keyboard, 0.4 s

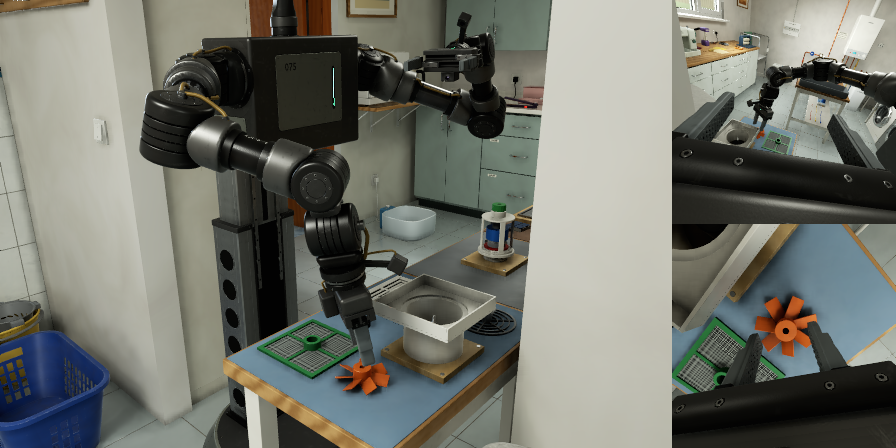R 31 476 792, 20 98 5, 22 0 -97, 54. L 206 66 1219, -50 7 -86, -86 2 50, 110. Base. Camera 1389, -1 32 95, 100 2 0

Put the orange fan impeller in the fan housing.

R> d1 f1 s1
